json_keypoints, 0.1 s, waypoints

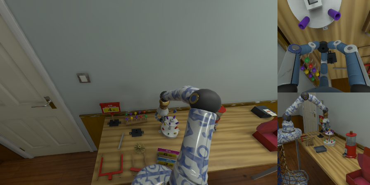R 535 -107 170, 1 -2 -100, -70 71 -2, 22, tips 0 -20 145, 15 9 145, -16 10 145. Base. Camera 27 141 846, 80 -9 -59, -12 -99 0
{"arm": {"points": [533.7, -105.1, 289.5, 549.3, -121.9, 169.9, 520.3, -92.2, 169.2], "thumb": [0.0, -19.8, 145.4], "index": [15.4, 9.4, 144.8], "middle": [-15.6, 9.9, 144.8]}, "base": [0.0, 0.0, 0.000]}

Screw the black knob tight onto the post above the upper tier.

{"arm": {"points": [529.5, -136.1, 324.5, 542.0, -146.2, 204.9, 519.1, -131.6, 204.3], "thumb": [0.0, 5.2, 130.4], "index": [-10.6, -9.7, 124.8], "middle": [9.5, -9.1, 125.8]}, "base": [-0.5, -0.3, -0.001]}
